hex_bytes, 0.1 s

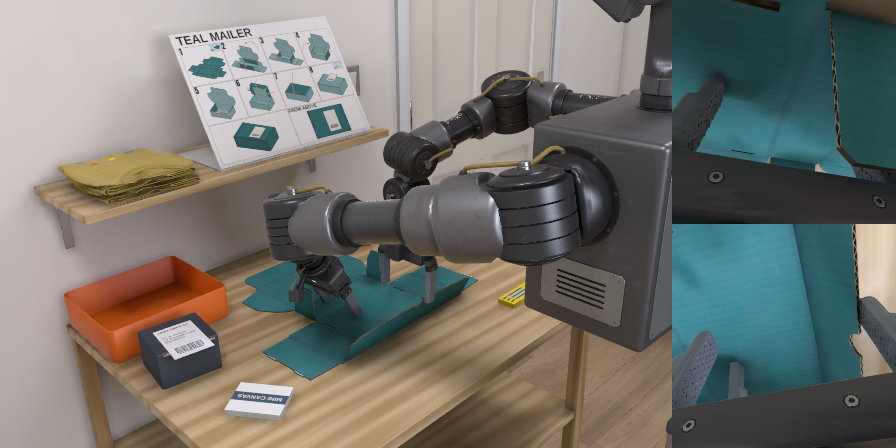R 112 642 1239, -2 100 2, 68 2 -73, 110. L -28 696 1280, 34 88 32, -68 0 73, 89. Camera 714, -2 37 93, 100 6 0

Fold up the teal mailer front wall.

7FC77580D8008008000008008008008008008002F0
